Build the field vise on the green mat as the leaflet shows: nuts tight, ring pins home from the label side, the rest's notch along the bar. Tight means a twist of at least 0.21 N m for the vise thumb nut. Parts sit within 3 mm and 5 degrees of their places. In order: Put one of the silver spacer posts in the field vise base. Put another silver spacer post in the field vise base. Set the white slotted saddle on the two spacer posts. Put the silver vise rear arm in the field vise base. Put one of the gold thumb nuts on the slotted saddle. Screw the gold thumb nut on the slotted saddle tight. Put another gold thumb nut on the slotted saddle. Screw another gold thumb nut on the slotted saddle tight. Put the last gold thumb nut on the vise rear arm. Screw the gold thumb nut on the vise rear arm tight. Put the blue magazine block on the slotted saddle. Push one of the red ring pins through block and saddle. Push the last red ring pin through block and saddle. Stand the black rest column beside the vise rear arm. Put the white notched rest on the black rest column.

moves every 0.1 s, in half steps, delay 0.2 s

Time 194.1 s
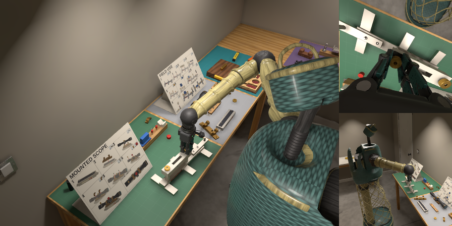C542 R526805518499600500434499425024e623709579

R500498500499606502500
R500498500499606502500e512516499
R500498500499606502500
R500498500499606502500
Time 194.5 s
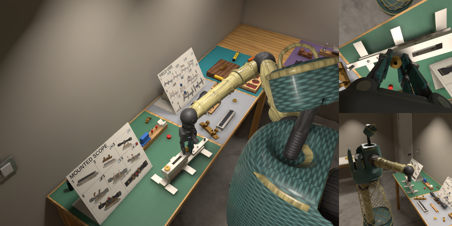C542 R526805518499600500401499485024e624710579

R500498500499598502500
R500498500499560502500
R500498500499522502500
hold
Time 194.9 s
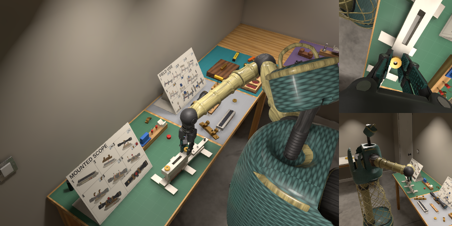C542 R526805518499600500416499554024e625712579

hold
R500498500500498500513
R500498500500494500500
R500498500502480501500
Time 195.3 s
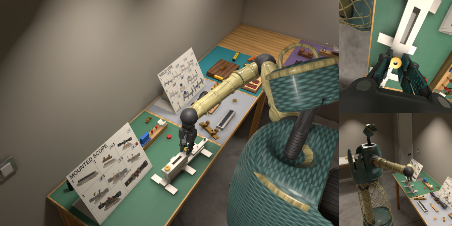C542 R526805518499600499418499558024e625712579

R501498498502464501500e504504500
R501500498500436500500
R501500498500410500500
R498498499502396501500
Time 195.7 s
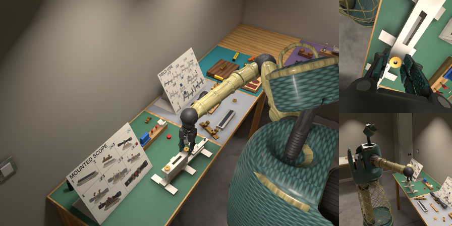C542 R526805518498600500405499533037e625712579

R499500497503394499500e495490502
R498498499501394498500
R501500498501396498500
R498498499502396501500e497492501
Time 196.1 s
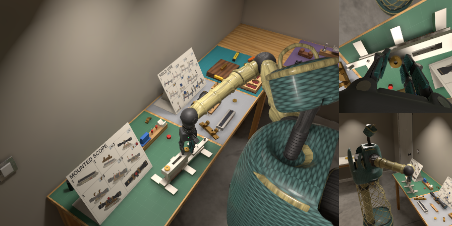C542 R526805518498600500406499465037e624710579

R501500498502394501500
R500500500501394498500
R499500497501396498500e493492501
R498498499500396500500
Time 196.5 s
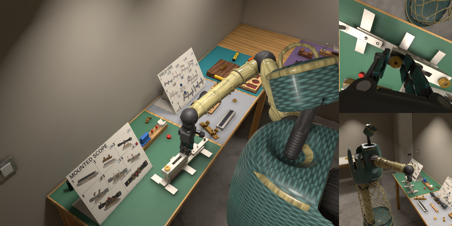C542 R526805518499600500468499405037e623707579

R500500500500394500500
R501500498502394501500e496492498
R499498497502396501500
R501498498501396498500
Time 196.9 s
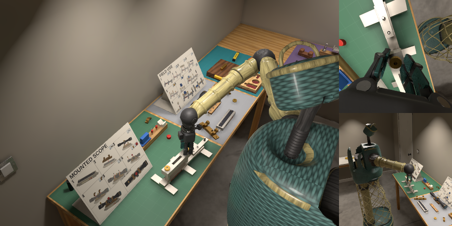C542 R526805518498600500535500406037e622706579

R497496501501396498500e491488500
R498500499503394499500
R499500497502394501500
R501500498500394500500e500492500
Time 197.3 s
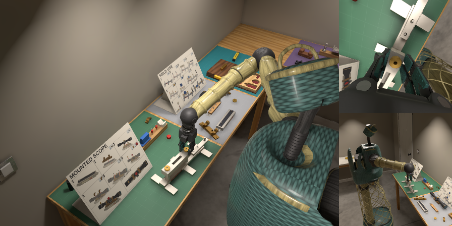C542 R526805518499600500591501458037e621703579

R500500500501396498500
R500500500503396499500
R499498497502394501500e496492498
R499498497500394500500
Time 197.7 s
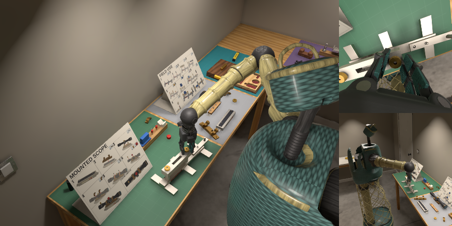C542 R526805518499600500594501535037e620701579

R501498498501396498500
R500500500503396499500e491486500
R498500499502394501500
R498500499500394500500e494488499
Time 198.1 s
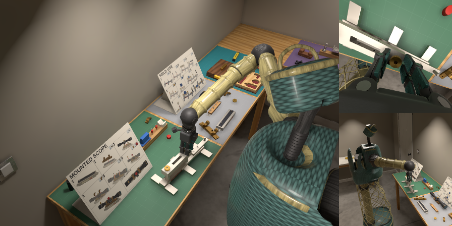C542 R526805518499600500541501591037e619698578

R501500498501402498500
R501500498501440498500
R498498499500478500500
hold
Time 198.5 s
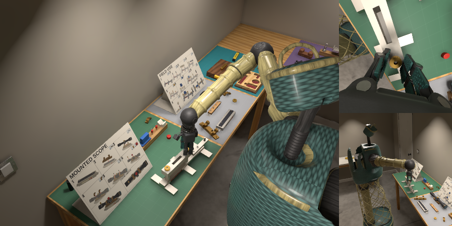C542 R526805518499600500470500595037e617696578

R501498498502500501463
R501500498
hold
hold
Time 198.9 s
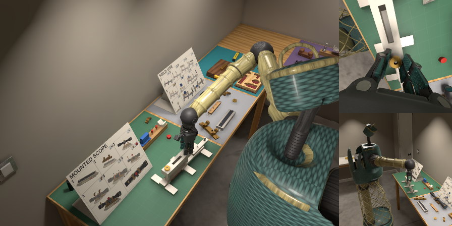C542 R526805518498600500466499594025e617695578

R499500497500504500500
R499500497498516499500e504506502
R499500497498534499500
R501500498500564500500
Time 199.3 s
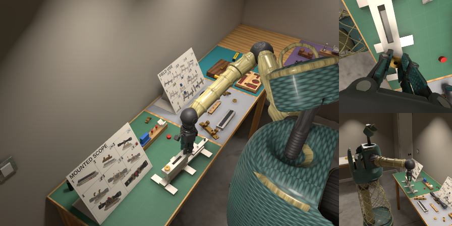C542 R526805518498600500468499595023e617695578

R501500498497592501500e507514499
R501500498497604501500
R501500498497606501500e511516501
R498500499497606501500
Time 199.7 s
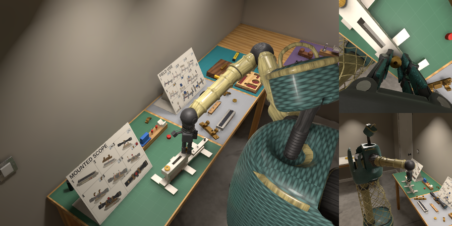C542 R526805518499600500521500598023e618697578

R498500499497604501500e512518502
R500500500497604501500
R500500500499606502500
R500500500499606502500e511514501
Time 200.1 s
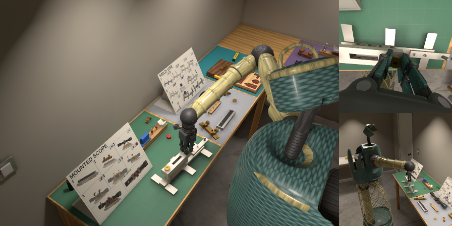C542 R526805518499600500584500554023e619700578

R500500500498606504500
R500500500498606504500
R500500500499606502500e511514501
R500500500499606502500
